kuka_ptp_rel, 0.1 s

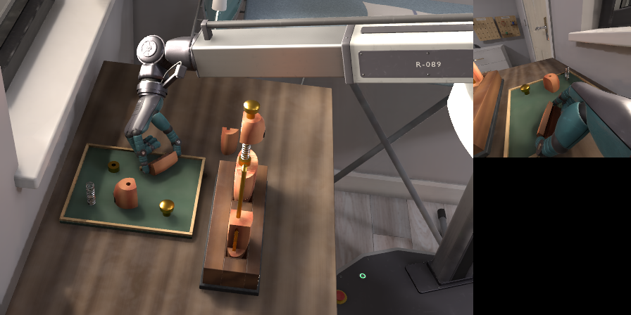R joints 33 73 294 51 -90 -52, 702 -219 30, -34 60 -73, 89 46 -3, 41, tips 15 7 122, 15 91 122, 6 36 87, -9 31 78, -18 32 70. Torso joints 710. Base. Camera 930 810 1053, -26 -68 -69, -96 28 9

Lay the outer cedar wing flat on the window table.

GRIP(43.1)
